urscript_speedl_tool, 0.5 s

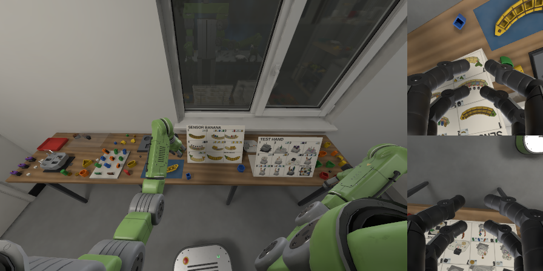R 572 600 234, 0 100 0, -100 0 -10, 21, tips 18 -19 147, 18 18 147, -18 18 147, -18 -19 147. L -150 645 476, 11 97 20, -88 0 48, 16, tips 18 18 146, 18 -14 145, -18 -14 145, -18 14 145. Base. Camera 921, 0 73 69, 100 0 0

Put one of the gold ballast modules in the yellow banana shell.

speedl(in_tool([-0.001, 0.000, 0.000, 0.00, 0.00, 0.00]), a=5) # right
rq_move(211) # right
set_thumb([0.000, 0.000, 0.000]) # right
set_index([0.000, 0.000, 0.000]) # right
set_middle([0.000, 0.000, 0.000]) # right
set_ring([0.000, 0.000, 0.000]) # right
speedl(in_tool([-0.030, 0.021, -0.001, -0.11, -0.02, -0.42]), a=5) # left
rq_move(210) # left
set_thumb([0.000, 0.000, 0.000]) # left
set_index([0.000, 0.000, 0.000]) # left
set_middle([0.000, 0.000, 0.000]) # left
set_ring([0.000, 0.000, 0.000]) # left
set_base([0.000, 0.000, 0.000])
